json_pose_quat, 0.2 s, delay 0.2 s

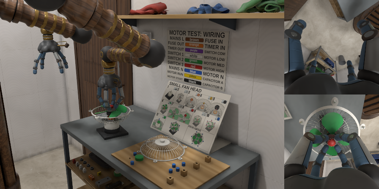R 611 87 166, 0 0 -100, -45 89 0, 36, tips 0 -27 179, 28 0 179, 0 28 179, -28 0 179. L 561 562 323, 0 0 -100, 0 -100 0, 195, tips 0 110 179, 110 0 179, 0 -110 179, -110 0 179. Base. Camera -330 -930 634, 73 62 -28, 64 -77 -1
{"right": {"position": [0.611, 0.087, 0.166], "rotation": [0.001, -0.233, 0.973, -0.002], "gripper": 0.036, "thumb": [0.000, -0.027, 0.179], "index": [0.028, 0.000, 0.179], "middle": [0.000, 0.028, 0.179], "ring": [-0.028, 0.000, 0.179]}, "left": {"position": [0.561, 0.562, 0.323], "rotation": [0.001, 1.000, 0.000, -0.001], "gripper": 0.195, "thumb": [0.000, 0.110, 0.179], "index": [0.110, 0.000, 0.179], "middle": [0.000, -0.110, 0.179], "ring": [-0.110, 0.000, 0.179]}, "base": [0.000, 0.000, 0.000]}

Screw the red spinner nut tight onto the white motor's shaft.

{"right": {"rotation": [0.001, -0.597, 0.802, -0.002], "thumb": [0.000, -0.027, 0.178], "index": [0.027, 0.001, 0.179]}, "left": {"position": [0.561, 0.562, 0.324], "rotation": [0.000, 1.000, 0.000, -0.001]}}
